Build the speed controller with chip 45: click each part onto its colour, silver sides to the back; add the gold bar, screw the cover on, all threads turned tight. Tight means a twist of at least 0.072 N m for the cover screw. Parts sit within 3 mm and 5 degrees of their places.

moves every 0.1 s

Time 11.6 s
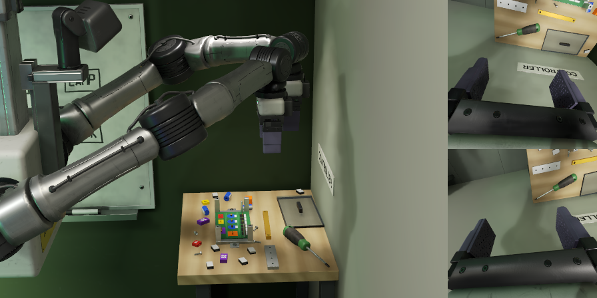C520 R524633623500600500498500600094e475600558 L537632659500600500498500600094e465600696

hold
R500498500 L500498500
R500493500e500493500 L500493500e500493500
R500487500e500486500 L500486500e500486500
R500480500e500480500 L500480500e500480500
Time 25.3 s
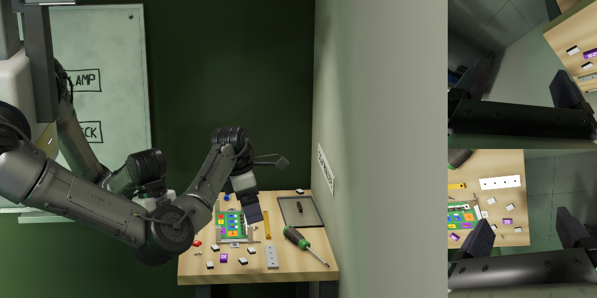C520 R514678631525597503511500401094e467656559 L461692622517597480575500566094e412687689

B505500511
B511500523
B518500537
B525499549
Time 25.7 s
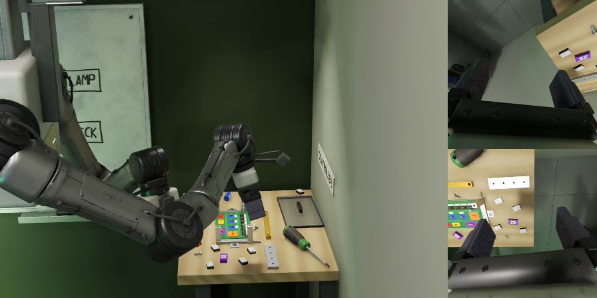C520 R515678638525597504517500401094e473656564 L463692626518597481571500570094e411687691

B530498560
B534497568
B537495574
B539492578
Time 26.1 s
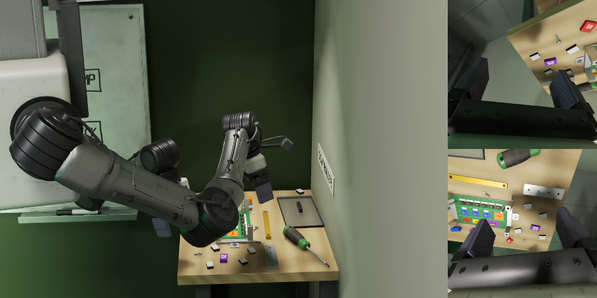C520 R519678663524597509535500406094e492656582 L470691641522597485557500582094e406687694

B540490580
B539488579
B536487575
B532486569
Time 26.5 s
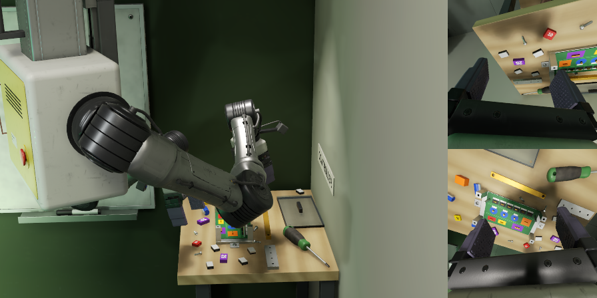C520 R518678689521597514556500417094e510656603 L476691656524596490536500593094e401687694

B527486561
B522487551
B516490540
B510493527
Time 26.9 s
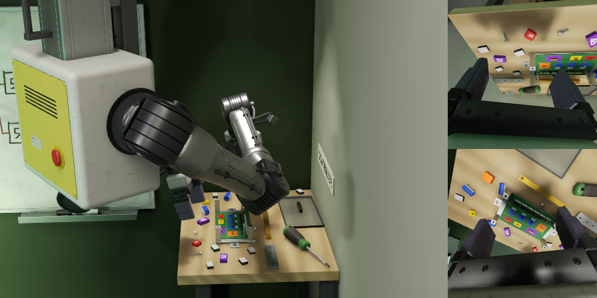C520 R514678703519597517568500426094e519656618 L477691665526596494522500598094e398687691

B505497514
hold
hold
hold
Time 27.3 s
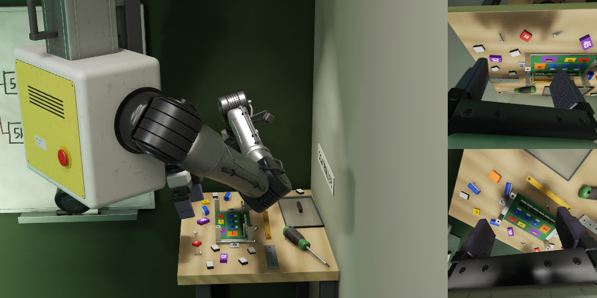C520 R513678706518597518569500428094e520656620 L477691666526597495519500598094e397687690

hold
hold
R506500494501500498500 L504501508499495501460e502497507
R514500485503500496500 L509504516497488502460e506492516
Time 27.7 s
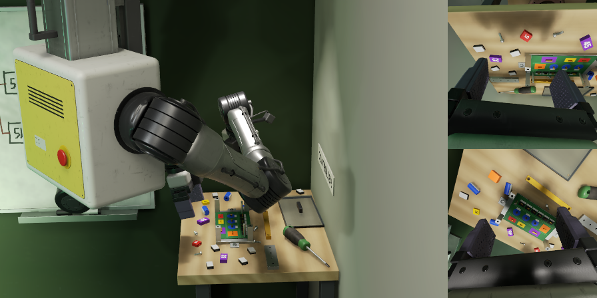C520 R513678705519596518569500428094e520656619 L477692667525597495517500599094e397687691

R526500473505501493500 L516506529496479504460e510487525
R534499464507501490500 L522509540494472506500e514483531
R538499459508500489500 L525509547494467506500e517481530
R537499460508500489500 L526510549494465506460e519487518
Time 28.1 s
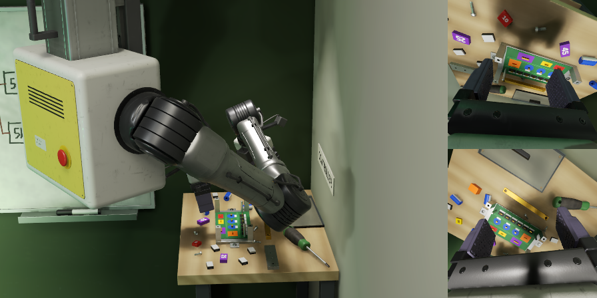C520 R526677691531591527569498427094e531661604 L486695682519598496480508598077e403680702

R529500469506501491500 L526510548495465506460e523495505
R520500479504501494500 L526511547495465506468
R510500490 L526510549497464506500
L526509550497464506500
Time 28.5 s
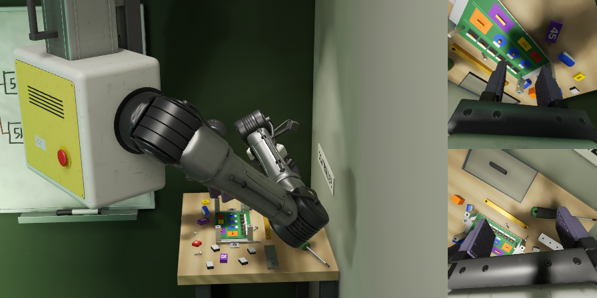C520 R534677681540586532568496427094e537663591 L497699702512599497434510574041e413679703

L526510549498464506500
L526510548499465506500
L526510547500465506500
L524509544500467505500
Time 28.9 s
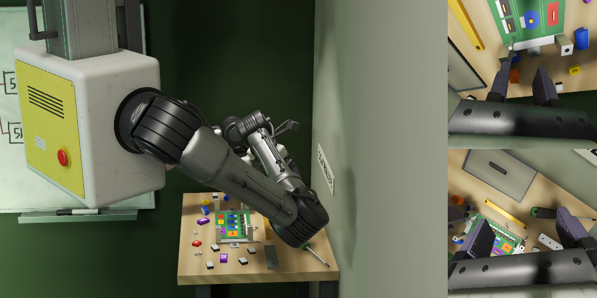C520 R534677681540586532568496427094e537663591 L508703722504600499405504532036e429674703

L519507534501475504500
L512505523501483502500
L506503511501492501500
hold
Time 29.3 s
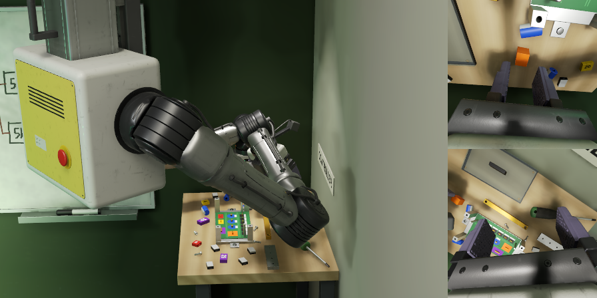C520 R535677681540586532568496427094e537663591 L514706732500600499400500505036e438669703

L500500500501500500500
hold
hold
L500504500
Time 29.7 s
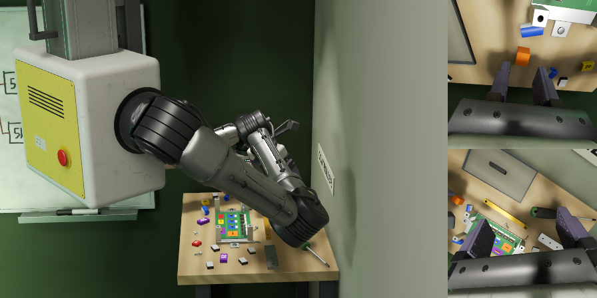C520 R534677681540586532568496427094e537663591 L514706732500600500400500505036e438669703

L501508500
L501514499500501500500
L500517499
L500517499500501500500
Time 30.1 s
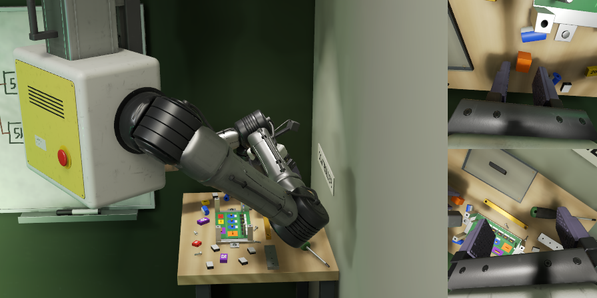C520 R535677681540586532568496427094e537663591 L514711732500600500400500506036e439670702

L500514500
L500509500
L500506500
hold
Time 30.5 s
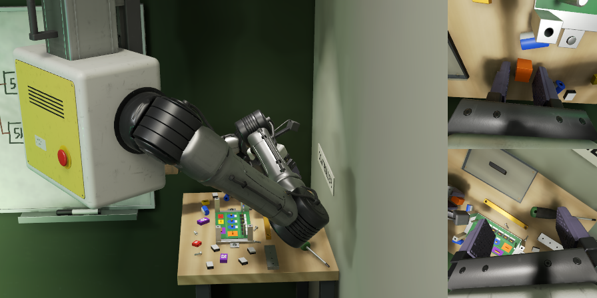C520 R534677681540586532568496427094e537663591 L514715732500600500400500506036e439671701

hold
L500499500500500500464
hold
hold
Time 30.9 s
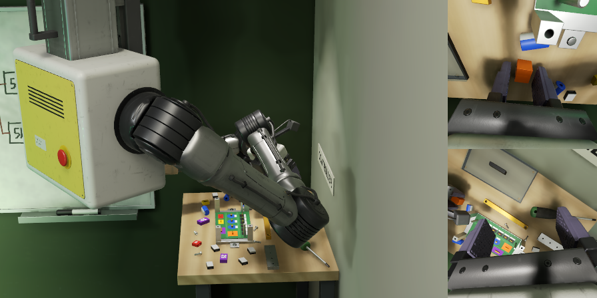C520 R534677681540586532568496427094e537663591 L514715732500600500400500507030e439671701

hold
hold
hold
hold
hold
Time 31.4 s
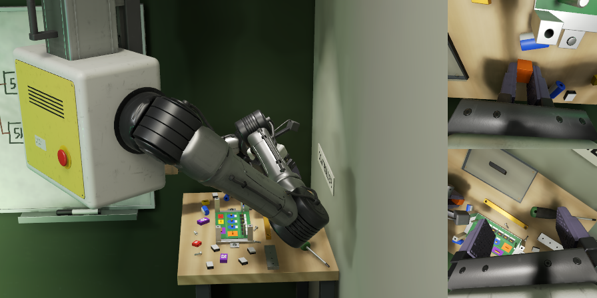C520 R534677681540586532568496427094e537663591 L514715732500600500400500506019e439671701

R501500493502498502500 L500498500
R501500484504496504500 L500494500
R502500470507494508500 L500487498
R503500460510491511500 L499481495
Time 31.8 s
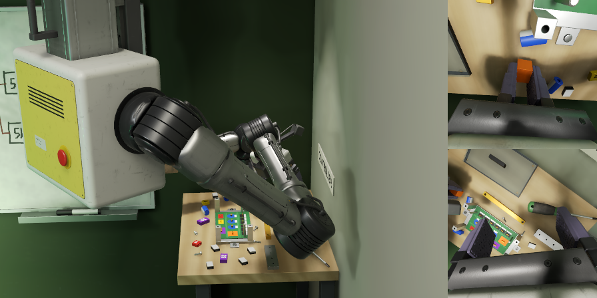C520 R535677673531586541572507431094e539665582 L514711732500600500400500506019e438671701

R504500453512489514500 L497475484500499500500
R504500450512489514500e506504424 L495472470
R503499451512489514500e502499425 L492474457500498500500
R502499455511490513500e500493429 L489478450500497500500e489516484
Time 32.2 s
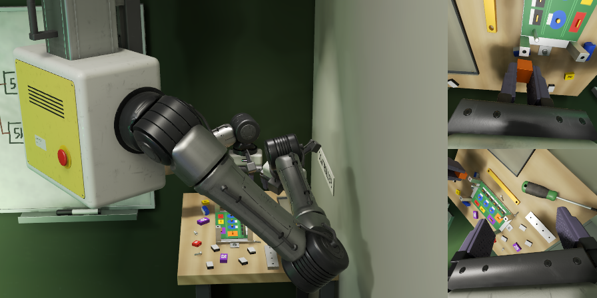C520 R536677653506580559578533447094e541666552 L511700719501600501400501504019e435674699

R502499465509492510500 L488486446499497501500e490517480
R501499477506495506500 L489493445499497501500e489514484
R501500490503498503500 L489501445500497501500e487512489
R500500498 L488508447500497500500e485510493
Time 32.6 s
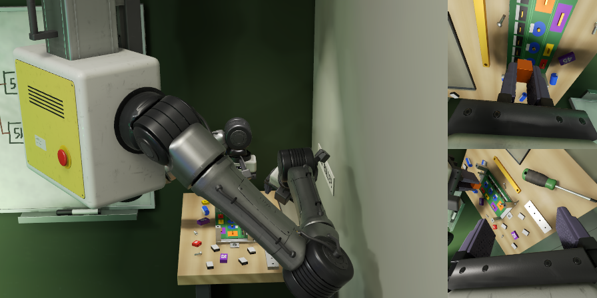C520 R536676644497576565579542455094e540663535 L506698696500600501400500500019e430680693

L489516449499498500500e485507497
L491520455499498500500e487503502
L494522468e490503501
L497521482499499500500e493504497
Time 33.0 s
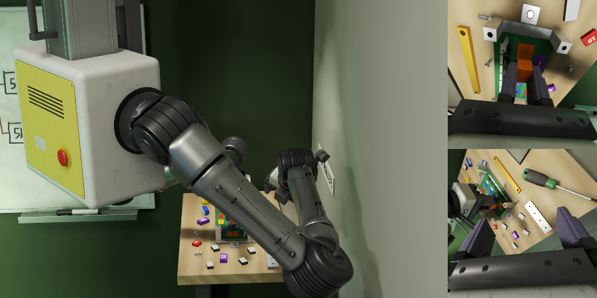C520 R536677644497576565578542455094e540663535 L502706680500600500400500498019e425682692

L499516493
L499510498
L500505500
hold
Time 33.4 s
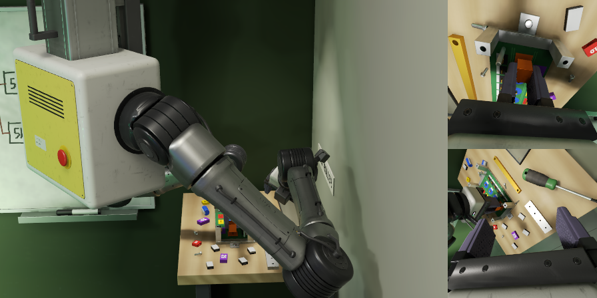C520 R536676644497576565578542455094e540663535 L502710679500600500400500497019e423683691

hold
L500500500
hold
L500501500
L500502500501500500500
L500505500
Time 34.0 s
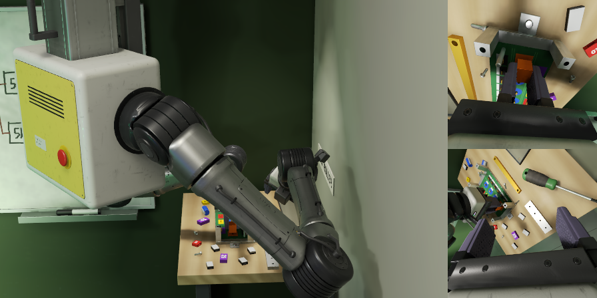C520 R536676644497576565578542455094e540663536 L502711679500600501400500497019e423683691

L500507500
L500509500
L500511500
L500514500
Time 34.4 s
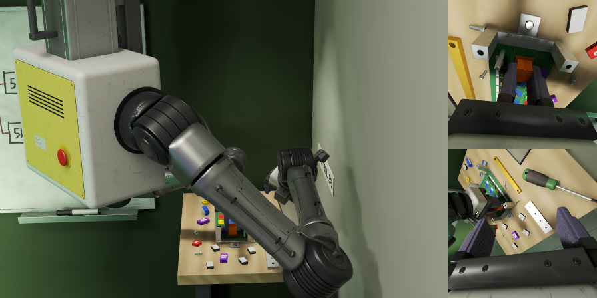C520 R536676645497576565578542455094e540663535 L502712679500600500400500498019e423683691

L500516500
L500516500
hold
L500510500
L500506500
L500502500
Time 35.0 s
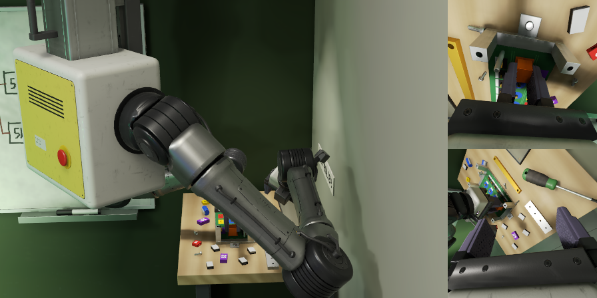C520 R536677645497576565578542455094e540663535 L502713679500600500400500498019e423684691

L500499500
L500498500
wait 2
L500498500501500500510
L500498500501500500508
